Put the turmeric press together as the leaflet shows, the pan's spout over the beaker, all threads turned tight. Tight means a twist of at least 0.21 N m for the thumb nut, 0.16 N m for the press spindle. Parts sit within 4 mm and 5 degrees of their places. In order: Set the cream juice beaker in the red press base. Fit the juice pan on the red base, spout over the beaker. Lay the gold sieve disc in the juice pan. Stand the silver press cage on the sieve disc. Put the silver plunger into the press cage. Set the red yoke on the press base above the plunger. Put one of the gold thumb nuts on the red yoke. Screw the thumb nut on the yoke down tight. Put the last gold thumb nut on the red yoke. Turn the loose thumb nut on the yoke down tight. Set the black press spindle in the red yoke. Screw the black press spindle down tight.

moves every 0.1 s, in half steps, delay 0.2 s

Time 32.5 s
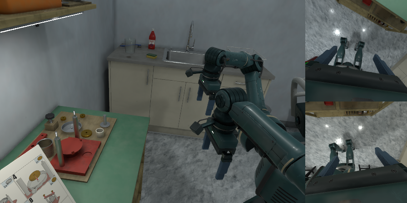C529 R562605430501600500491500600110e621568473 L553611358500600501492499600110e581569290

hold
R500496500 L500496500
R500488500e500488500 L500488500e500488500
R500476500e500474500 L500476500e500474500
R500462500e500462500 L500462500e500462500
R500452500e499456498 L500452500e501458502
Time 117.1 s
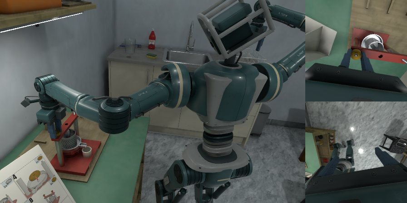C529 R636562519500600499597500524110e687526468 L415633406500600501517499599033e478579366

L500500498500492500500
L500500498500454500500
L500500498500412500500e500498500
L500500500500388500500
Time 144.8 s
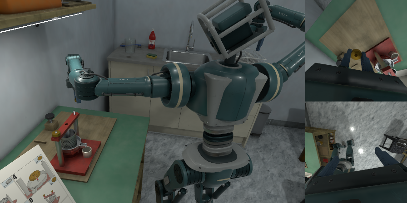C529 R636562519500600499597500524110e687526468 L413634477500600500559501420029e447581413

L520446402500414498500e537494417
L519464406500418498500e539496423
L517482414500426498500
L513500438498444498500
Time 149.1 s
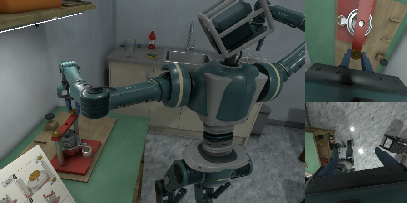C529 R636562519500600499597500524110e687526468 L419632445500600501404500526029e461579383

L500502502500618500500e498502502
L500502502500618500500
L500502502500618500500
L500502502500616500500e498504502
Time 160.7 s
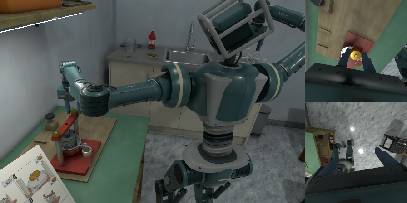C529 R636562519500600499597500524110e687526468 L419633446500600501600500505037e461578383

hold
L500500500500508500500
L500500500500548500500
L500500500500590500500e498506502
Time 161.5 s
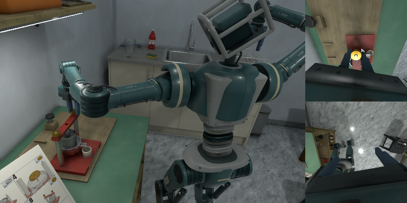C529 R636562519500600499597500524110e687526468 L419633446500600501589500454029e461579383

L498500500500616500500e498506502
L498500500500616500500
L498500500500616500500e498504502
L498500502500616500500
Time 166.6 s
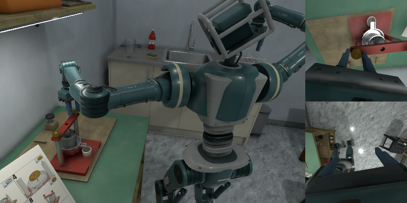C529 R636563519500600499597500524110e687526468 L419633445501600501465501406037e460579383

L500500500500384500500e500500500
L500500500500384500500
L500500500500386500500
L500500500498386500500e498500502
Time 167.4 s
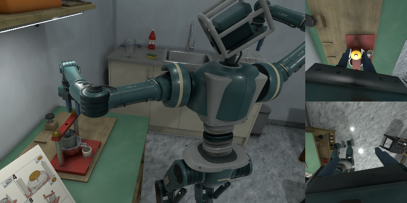C529 R636562519500600499597500524110e687526468 L419633445500600500597500474037e460579383

L500500500500496500500
L500500500500500500482
L500500500
hold
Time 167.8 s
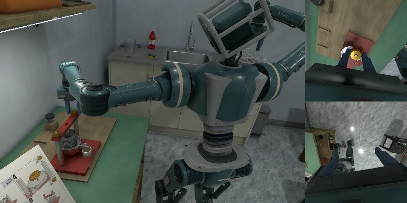C529 R636562519500600499597500524110e687526468 L419633445500600500600500505037e460578383

hold
L500500500500508500500
L500500500500548500500e498508502
L500500500500590500500
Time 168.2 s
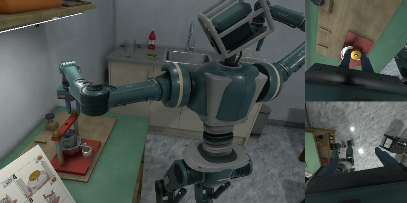C529 R636562519500600499597500524110e687526468 L419633445500600500600500505029e460578383

L500500500500610500500
L500500500500614500500e500502500
L500500500500616500500
L500500500500616500500e498506502
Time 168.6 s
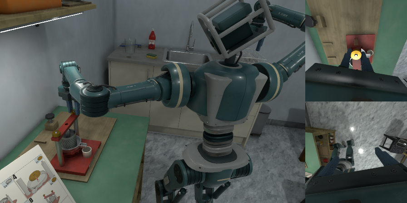C529 R636562519500600499597500524110e687526468 L419633445500600500593500463028e460578383

L500500500500616498500
L500500500500616498500e498504502
L500500500500616500500
L498500502500616500500e498504502
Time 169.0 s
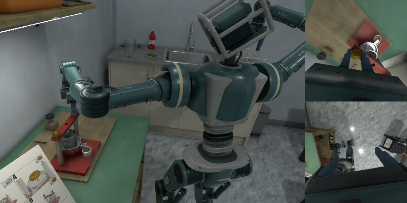C529 R636562519500600499597500524110e687526468 L419633445500600501525500403028e461579383

L498500502500616500500
L498500502500616500500
L500500502500616500500e498504502
L500500502500616500500
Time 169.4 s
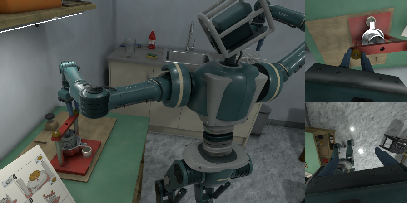C529 R636562519500600499597500524110e687526468 L419633445501600500445501416028e460579383

L500500502502616500500
L500500502502616500500e500502500
L500498502500616500500
L500498502500616500500e498506502
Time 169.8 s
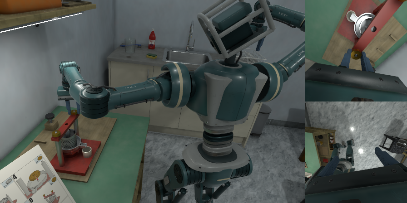C529 R636562519500600499597500524110e687526468 L419633445500600500401500485028e460579383

L500498502500616498500
L500498502500616498500
L500498502500616498500e498502502
L502498502500616498500
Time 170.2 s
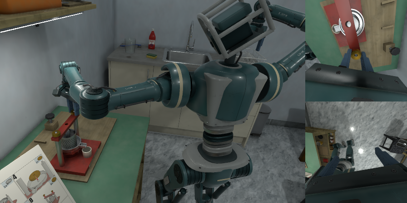C529 R635562519500600499597500524110e687526468 L419633445500600500423500563028e460580383

L502498502500616500500e498506502
L502498502500616500500
L502498502500616500500
L502498502500608500500e498502502
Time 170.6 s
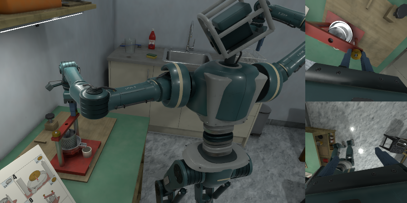C529 R635562519500600499597500524110e687526468 L419633445500600501495499600028e460580383

L502498500500570500500
hold
hold
L500498500500500500500
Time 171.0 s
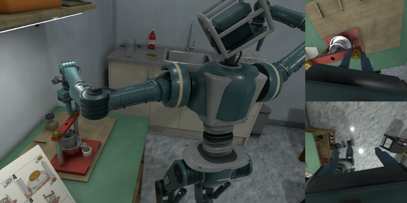C529 R635562519500600499597500524110e687526468 L419633445500600501561499579028e460581383

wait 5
L500496500
hold
hold
L500496500500500500510
L500496500500500500508
hold
hold
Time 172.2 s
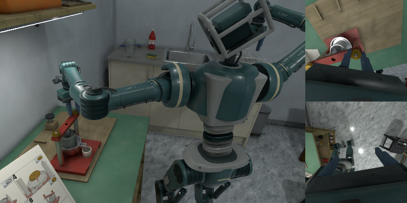C529 R635562519500600499597500524110e687526468 L419633445500600501563499578032e460580383

L500500500500476500500
L502500500500436500500
L502500500500406500500e498504502
L500500500500394500500
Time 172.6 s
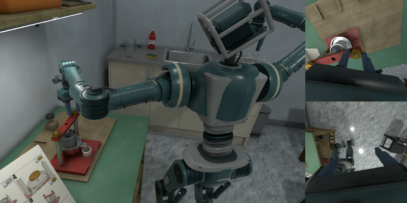C529 R636562519500600499597500524110e687526468 L419632445500600501558499581036e460580383

L500500500500392500500
L500500500500394500500
L500500500500394500500e498502502
L500500500500392500500
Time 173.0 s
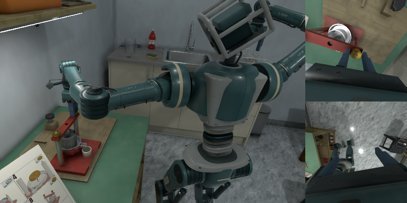C529 R636562519500600499597500524110e687526468 L419632445500600500490500599036e460580383

L500502500500392500500
L500500500500394500500e500498500
L500500500500394500500
L500500500500392500500e498504502
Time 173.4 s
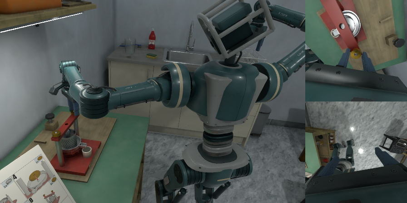C529 R636562519500600499597500524110e687526468 L419632445500600500423500564036e460579383

L500500500500392500500
L500500500500394500500
L500500500500394500500e500500500
L500500500500392502500
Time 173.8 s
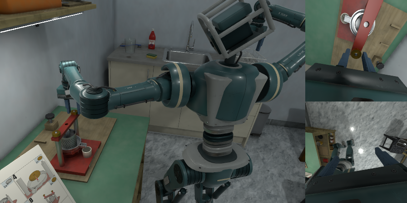C529 R636562519500600499597500524110e687526468 L419632446501600500400501492036e460580383

L500500500500392502500
L500500500500392500500e498500502
L500500500500394500500
L500500500500394500500
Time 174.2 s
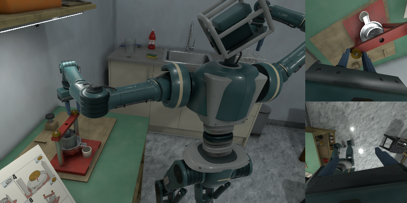C529 R636562519500600499597500524110e687526468 L419632445500600500435500424036e460579383

L500500500500394500500e500500500
L500500500500392500500
L500500500500392500500
L500500500500394500500e500498500
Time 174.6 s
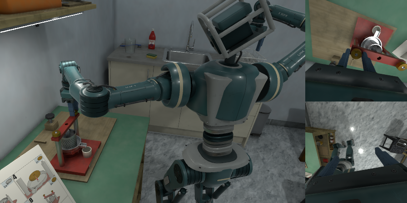C529 R636563519500600499597500524110e687526468 L419632445501600501506501400036e460579383

L500500500500394500500
L500500500500392500500e498504502
L500500500500416500500
L500500500500458500500
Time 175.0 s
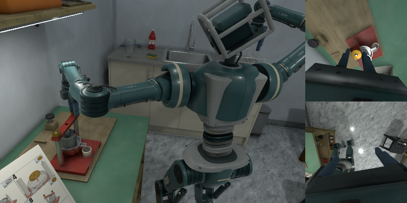C529 R636562519500600499597500524110e687526468 L419632445500600501574500433036e461578383

hold
hold
L500500500500500500482
hold
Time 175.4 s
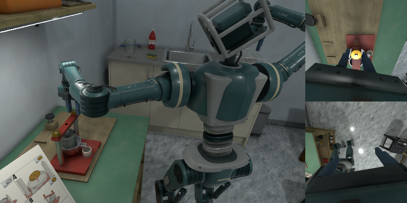C529 R636562519500600499597500524110e687526468 L419632445500600501594500466036e461579383

hold
hold
L500500500500524500500
L500500500500566500500
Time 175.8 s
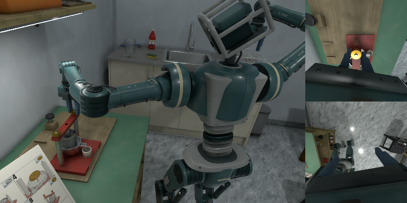C529 R636562519500600499597500524110e687526468 L419632445500600501594500466029e461579383

L500500500500598500500e500502500
L500500500500608500500
L500500500500610500500e498506502
L500500500500610500500
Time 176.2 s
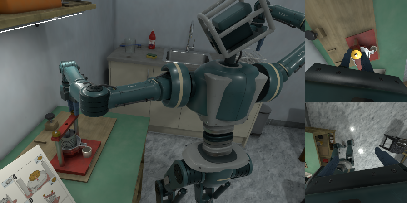C529 R636563519500600499597500524110e687526468 L419632445500600501573500432029e461578383

L500500500500610500500
L500500502500610500500e498504502
L500500502500610500500
L500500502500610500500
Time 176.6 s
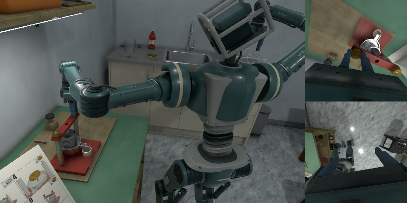C529 R636562519500600499597500524110e687526468 L419633445500600501502500400029e461579383

L500500502500610500500e498504502
L500500502500610500500
L500498502500612500500
L500498502500612500500e500500500
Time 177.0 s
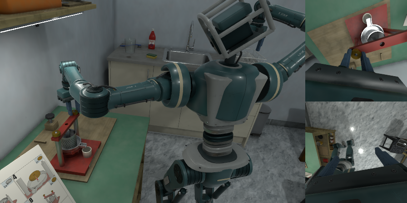C529 R636562519500600499597500524110e687526468 L419633445500600500430500428029e460579383

L500498502500610500500
L500498502500610500500e498506502
L500498502500610500500
L500498502500610500500
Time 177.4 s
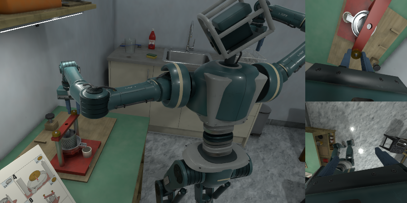C529 R636562519500600499597500524110e687526468 L419633445500600500400500500029e461579383

L500498502500610500500e498504502
L500498502500610500500
L500498502500612500500
L500498500500612500500e498502502
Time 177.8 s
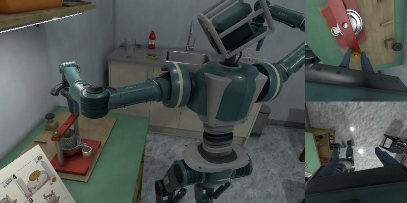C529 R636562519500600499597500524110e687526468 L419633445500600500430500571029e461580383

L500498502500600500500
L500498502500580500500
L500498502500558500500
L500500502500540500500
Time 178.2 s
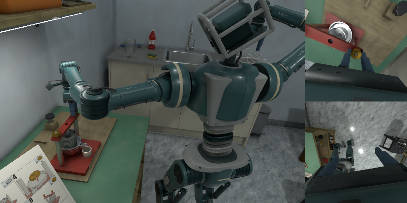C529 R635562519500600499597500524110e687526468 L419633445500600501497499600030e460580383

L500500502500528500500
L500500500500520500500
L500500500500516500500e498508502
L500500502500514500500
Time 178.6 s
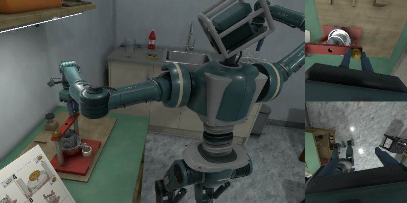C529 R636562519500600499597500524110e687526468 L419633445500600500528500596028e460580383

L502500502500512500500
hold
hold
L500500500500506500510
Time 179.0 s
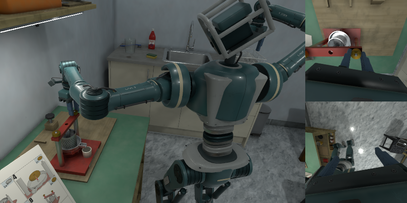C529 R636562519500600499597500524110e687526468 L419633445500600500535500594028e460581383

L500500500500506500509
L500500500
hold
hold
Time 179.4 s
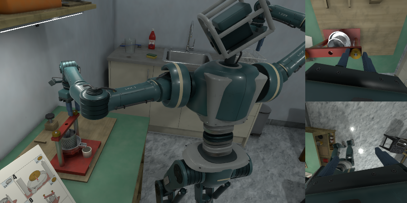C529 R636562519500600499597500524110e687526468 L419633446500600500537500593037e460581383

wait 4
L500502498
hold
hold
hold
L500492500
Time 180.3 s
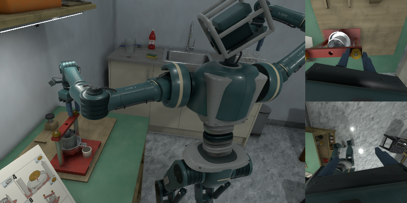C529 R636562519500600499597500524110e687526468 L419633445500600500538500593037e460581383

L500480500500498500500
L498460502500486498500
L494446504500472496525
L486440510498452494500
L476446516498432492500
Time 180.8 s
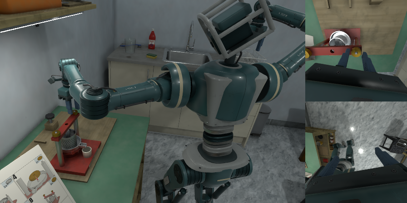C529 R636562519500600499597500524110e687526468 L419628445500600500534499594037e460580383

L462466529500420490500
L449486537502416490500
L437508543502414490500
L429524549504412490500
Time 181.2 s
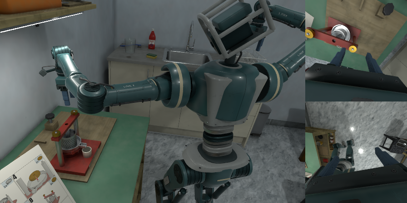C529 R636562519500600499597500524110e687526468 L414618449506600501490499600062e456579391

L423540553506412492500
L419552553508414494500
L419562553508414496500
L421568551508414498500
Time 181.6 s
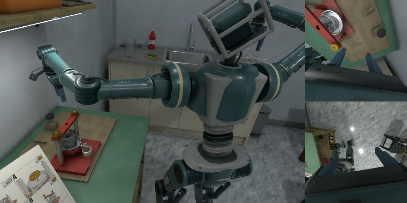C529 R636562519500600499597500524110e687526468 L400622459511599510433500574062e449580405

L427572547510414500500
L433574539512414502500
L444572531512416504500
L458566523510422504500
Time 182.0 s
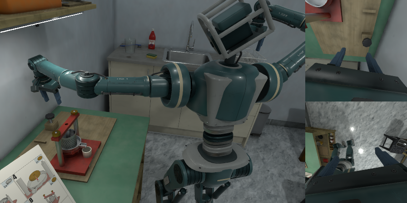C529 R636562519500600499597500524110e687526468 L384635470506598521402501521062e445583421

L474548512508442504500
L486530504504462504500
L494514500502482502500
hold
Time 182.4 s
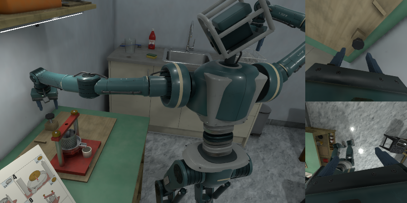C529 R636562519500600499597500524110e687526468 L375648475492596527405501468062e445587425

hold
L500500500500500502500
hold
L500500500500500500500
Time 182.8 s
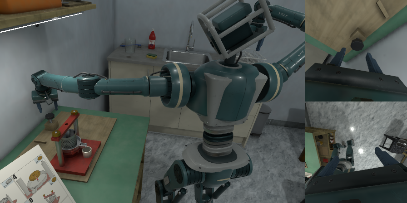C529 R636562519500600499597500524110e687526468 L374650475489595528408501460062e445587424

hold
L500500500
hold
L500506498
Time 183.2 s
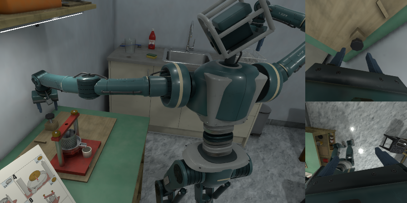C529 R636562519500600499597500524110e687526468 L374650475488595528408500460062e445587424

L500514500
L500526500
L500534500
L500538500
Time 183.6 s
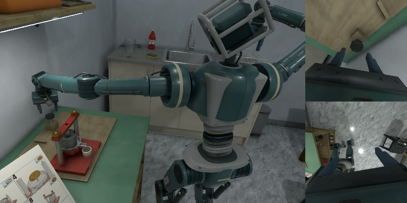C529 R636562519500600499597500524110e687526468 L374652475488595528408500460062e445587424

L500534500
L500526498
L500516500
hold
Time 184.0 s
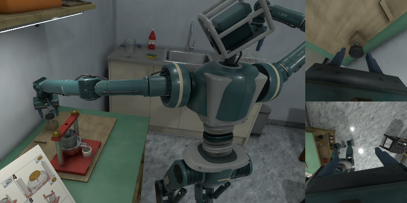C529 R636562519500600499597500524110e687526468 L374659475488595528408500460062e445589426

hold
L500500498500500500472
hold
hold
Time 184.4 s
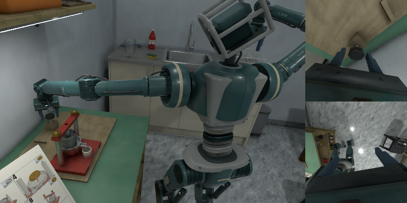C529 R636562519500600499597500524110e687526468 L374661475488595528408500460061e445590427

hold
hold
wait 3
L500494500
L500486500
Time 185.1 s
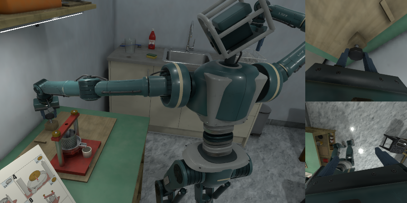C529 R636562519500600499597500524110e687526468 L374661475488595528408500460042e445590427

L500474500
L500464502
L500448500500498500500
L504432496500494500500
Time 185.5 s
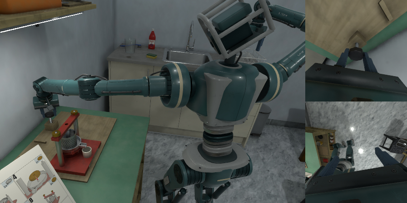C529 R636562519500600499597500524110e687526468 L374657475488595528408500460042e445589426

L512418484500486500500
L524410472500474500500
L535412457500460500500
L545420447500450500500e527472406
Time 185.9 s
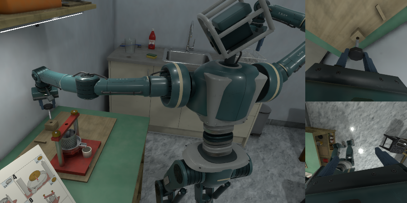C529 R635562519500600499597500524110e687526468 L376642473486595526411500454042e446584419

L553426439500444500500
L557434433500438498500
L559438429500434498500
L561442427500434498500
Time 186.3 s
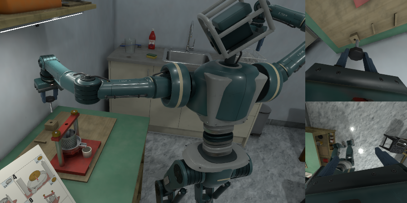C529 R636562519501600499597500524110e687526468 L386626461477595520434500425042e451578400

L565446425500432498500
L567452423500430498500e545480441
L569460421500428498500e547482445
L569470421500426498500e547480451
